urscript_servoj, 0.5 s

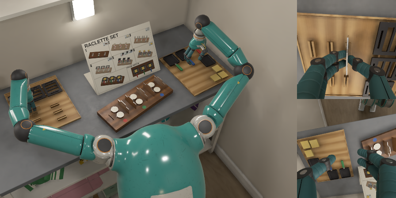R joints 155 88 -90 89 117 -115 -60, 468 -333 254, 1 0 -100, -14 99 0, 46, tips 0 -32 145, 12 31 146, -12 31 147. L joints 133 100 -102 78 -74 92 20, 509 529 67, 1 -1 -100, 96 27 1, 0, tips 0 9 145, 12 -6 146, -12 -5 146. Torso joints 347. Base. Camera -674 304 1431, 61 -21 -76, -28 -96 4
servoj([2.7034, 1.5282, -1.5734, 1.5515, 2.0486, -2.0072, -1.0514]) # right
rq_move(161) # right
set_thumb([0.000, -0.032, 0.145]) # right
set_index([0.012, 0.031, 0.146]) # right
set_middle([-0.012, 0.031, 0.147]) # right
servoj([2.3257, 1.7481, -1.7752, 1.3599, -1.2839, 1.5990, 0.3407]) # left
rq_move(255) # left
set_thumb([0.000, 0.009, 0.145]) # left
set_index([0.012, -0.006, 0.146]) # left
set_middle([-0.012, -0.005, 0.146]) # left
set_torso([0.347])
set_base([0.000, 0.000, 0.0000])

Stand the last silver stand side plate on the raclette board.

servoj([2.3481, 1.7434, -1.7524, 1.3435, -1.2901, 1.6456, 0.3370]) # left
set_thumb([0.000, -0.017, 0.129]) # left
set_index([0.012, 0.013, 0.136]) # left
set_middle([-0.012, 0.015, 0.135]) # left
